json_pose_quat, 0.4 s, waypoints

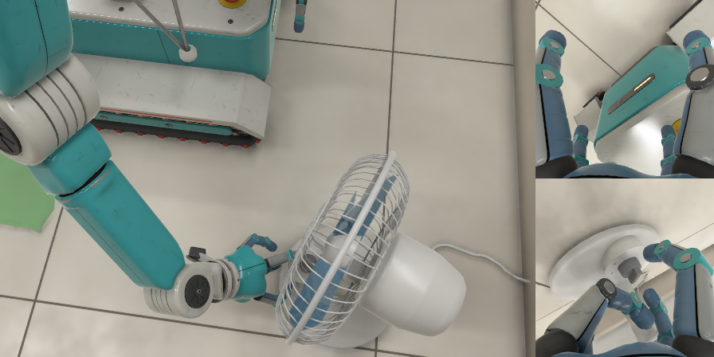R 303 -439 68, 58 33 -75, 65 37 67, 2, tips 0 23 84, 32 0 123, 0 38 123, -32 0 123. L 288 -37 262, 0 0 -100, 0 -100 0, 126, tips 0 73 123, 73 0 123, 0 -73 123, -73 0 123. Camera 305 -555 839, -5 33 -94, 99 14 -1
{"right": {"position": [0.303, -0.439, 0.068], "rotation": [0.178, 0.469, 0.808, 0.309], "gripper": 0.002, "thumb": [0.000, 0.023, 0.084], "index": [0.032, 0.000, 0.123], "middle": [0.000, 0.038, 0.123], "ring": [-0.032, 0.000, 0.123]}, "left": {"position": [0.288, -0.037, 0.262], "rotation": [0.000, -1.000, 0.000, 0.001], "gripper": 0.126, "thumb": [0.000, 0.073, 0.123], "index": [0.073, 0.000, 0.123], "middle": [0.000, -0.073, 0.123], "ring": [-0.073, 0.000, 0.123]}}

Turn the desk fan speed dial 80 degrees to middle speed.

{"right": {"position": [0.344, -0.428, 0.055], "rotation": [0.168, 0.471, 0.814, 0.295], "thumb": [0.000, 0.023, 0.083], "index": [0.033, 0.000, 0.123], "ring": [-0.033, 0.000, 0.123]}, "left": {"position": [0.287, -0.037, 0.262]}}
